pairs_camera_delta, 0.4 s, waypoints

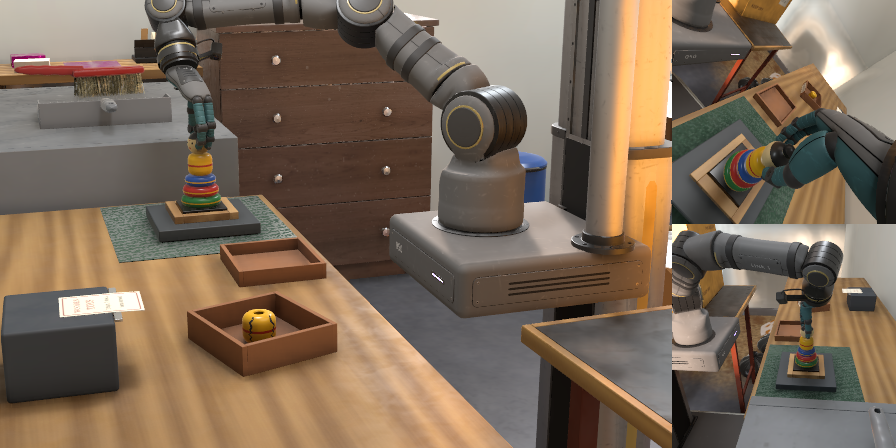R -212 -131 1602, 0 96 27, 41 25 -88, 33, tips 13 16 105, 20 62 105, 5 62 105. Base. Camera 449, 0 -96 -27

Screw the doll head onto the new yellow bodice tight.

position x=+1 y=+0 z=+0 rotation rx=+0.1 ry=+2.1 rz=+0.4 grip=-19 thumb thumb_x=+2 thumb_y=+21 thumb_z=-5 index index_x=-1 index_y=-11 index_z=-2 middle middle_x=+0 middle_y=-10 middle_z=-3 | base forward=+0 left=+0 turn_left=+0.0
